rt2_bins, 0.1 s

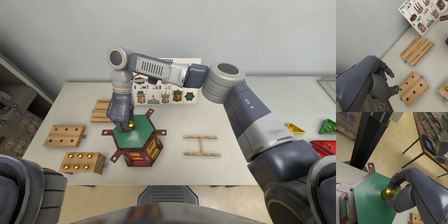R 343 151 288, 0 0 -100, -98 22 0, 21, tips 14 29 124, 23 65 125, 6 65 125, -9 40 65, -21 39 58. L 344 562 333, 0 1 -100, -96 26 0, 11, tips 15 -28 125, 15 -66 126, 6 -43 74, -10 -40 66, -21 -39 60. Base. Head 0 57. Camera 103 4 748, 54 0 -84, 0 -100 0

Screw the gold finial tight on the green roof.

0 128 128 128 128 128 88 242 128 128 128 128 126 128 128 127 127 128 128 127 128 128 128 128 128 128 128 128 128 227 128 128 128 128 128 128 128 128 128 128 128 128 128 128 128 128 128 128 128 128
